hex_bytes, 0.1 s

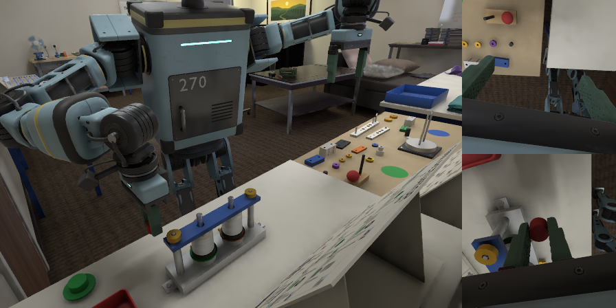R -172 357 410, 0 100 0, -65 0 76, 23. L 325 148 781, 0 100 0, -86 0 -51, 110. Base. Camera 462, -2 45 90, 100 4 0

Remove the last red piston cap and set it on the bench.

87487C8F9800800800FF4800800800800800800000800800800
